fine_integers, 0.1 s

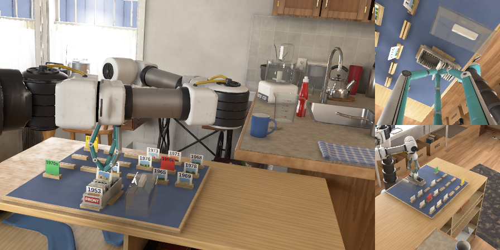R 272 -439 108, 8 8 -99, -70 72 0, 0, tips 0 -7 199, 4 3 199, -4 3 199. Base. Camera -772 -22 561, 80 -54 -27, -54 -84 8
27162,-43860,10769,-11439,28110,664,0,0,-749,19898,424,329,19896,-402,331,19909,0,0,0

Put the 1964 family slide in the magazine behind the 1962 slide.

27134,-43865,10708,-11411,28054,698,1013,0,636,19385,-1193,-735,19070,1202,-738,19081,0,5,1
